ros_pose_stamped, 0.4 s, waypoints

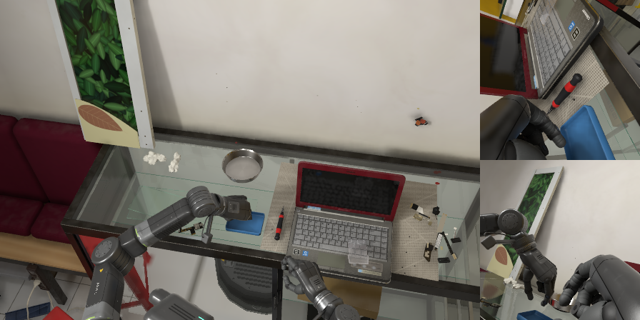R 379 -172 132, 39 72 -57, 62 26 74, 6, tips 17 32 106, 18 62 107, 7 44 75, -10 40 66, -21 39 60. L 579 2 74, 43 11 -89, -19 98 3, 15, tips 15 -25 124, 15 -67 125, 6 -44 74, -10 -40 66, -21 -39 59. Camera -336 -265 1422, 64 18 -75, 21 -98 -5
right_pose: {position: {x: 0.3794, y: -0.1720, z: 0.1319}, orientation: {x: 0.397, y: 0.793, z: 0.462, w: 0.013}}
right_gripper: {position: 0.0062}
right_thumb: {thumb_x: 0.0173, thumb_y: 0.0317, thumb_z: 0.1064}
right_index: {index_x: 0.0181, index_y: 0.0621, index_z: 0.1074}
right_middle: {middle_x: 0.0065, middle_y: 0.0436, middle_z: 0.0746}
right_ring: {ring_x: -0.0096, ring_y: 0.0405, ring_z: 0.0658}
right_little: {little_x: -0.0215, little_y: 0.0390, little_z: 0.0596}
left_pose: {position: {x: 0.5788, y: 0.0024, z: 0.0737}, orientation: {x: -0.089, y: 0.969, z: 0.036, w: 0.227}}
left_gripper: {position: 0.0154}
left_thumb: {thumb_x: 0.0153, thumb_y: -0.0246, thumb_z: 0.1241}
left_index: {index_x: 0.0155, index_y: -0.0665, index_z: 0.1252}
left_middle: {middle_x: 0.0064, middle_y: -0.0435, middle_z: 0.0735}
left_ring: {ring_x: -0.0096, ring_y: -0.0400, ring_z: 0.0655}
left_little: {little_x: -0.0212, little_y: -0.0389, little_z: 0.0589}

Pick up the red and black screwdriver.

right_pose: {position: {x: 0.3794, y: -0.1719, z: 0.1320}, orientation: {x: 0.397, y: 0.793, z: 0.462, w: 0.013}}
right_gripper: {position: 0.0060}
right_thumb: {thumb_x: 0.0173, thumb_y: 0.0315, thumb_z: 0.1064}
right_index: {index_x: 0.0181, index_y: 0.0622, index_z: 0.1074}
right_middle: {middle_x: 0.0065, middle_y: 0.0436, middle_z: 0.0747}
right_ring: {ring_x: -0.0096, ring_y: 0.0405, ring_z: 0.0659}
right_little: {little_x: -0.0208, little_y: 0.0390, little_z: 0.0588}
left_pose: {position: {x: 0.5816, y: -0.0649, z: 0.0802}, orientation: {x: -0.053, y: 0.956, z: 0.021, w: 0.289}}
left_gripper: {position: 0.0111}
left_thumb: {thumb_x: 0.0148, thumb_y: -0.0268, thumb_z: 0.1240}
left_index: {index_x: 0.0156, index_y: -0.0642, index_z: 0.1250}
left_middle: {middle_x: 0.0063, middle_y: -0.0432, middle_z: 0.0735}
left_ring: {ring_x: -0.0101, ring_y: -0.0400, ring_z: 0.0650}
left_little: {little_x: -0.0209, little_y: -0.0393, little_z: 0.0587}
